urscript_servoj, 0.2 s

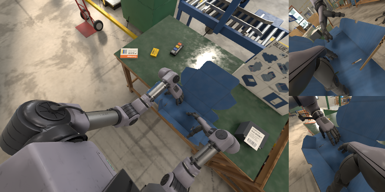R joints 14 -6 95 37 -99 -8, 456 -80 882, -48 42 -77, 80 56 -19, 96, tips 15 -26 117, 27 119 117, 5 119 117, -19 135 105, -42 111 97. L joints 26 -7 75 31 -93 -77, 534 109 835, 1 -2 -100, -12 99 -2, 96, tips 16 9 123, 26 -104 125, 5 -108 125, -16 -106 122, -40 -102 103. Torso joints 509. Base. Camera 199 41 1597, 25 27 -93, 73 -68 0
servoj([0.2483, -0.1052, 1.6666, 0.6464, -1.7294, -0.1338]) # right
rq_move(0) # right
set_thumb([0.015, -0.026, 0.117]) # right
set_index([0.027, 0.119, 0.117]) # right
set_middle([0.005, 0.119, 0.117]) # right
set_ring([-0.019, 0.135, 0.105]) # right
set_little([-0.042, 0.111, 0.097]) # right
servoj([0.4499, -0.1215, 1.3063, 0.5449, -1.6209, -1.3392]) # left
rq_move(0) # left
set_thumb([0.016, 0.009, 0.123]) # left
set_index([0.026, -0.104, 0.125]) # left
set_middle([0.005, -0.108, 0.125]) # left
set_ring([-0.016, -0.106, 0.122]) # left
set_little([-0.040, -0.102, 0.103]) # left
set_torso([0.509])
set_base([0.000, 0.000, 0.0000])

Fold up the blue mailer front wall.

servoj([0.1052, -0.0475, 1.8470, 0.6879, -1.5885, -0.0151]) # right
set_index([0.027, 0.119, 0.116]) # right
set_middle([0.005, 0.120, 0.118]) # right
set_ring([-0.017, 0.119, 0.114]) # right
set_little([-0.043, 0.114, 0.094]) # right
servoj([0.4441, -0.1287, 1.2858, 0.5226, -1.6036, -1.3391]) # left
set_thumb([0.017, 0.007, 0.123]) # left
set_index([0.026, -0.106, 0.125]) # left
set_middle([0.005, -0.110, 0.125]) # left
set_ring([-0.016, -0.107, 0.122]) # left
set_little([-0.040, -0.103, 0.103]) # left
set_base([0.000, 0.000, -0.0005])
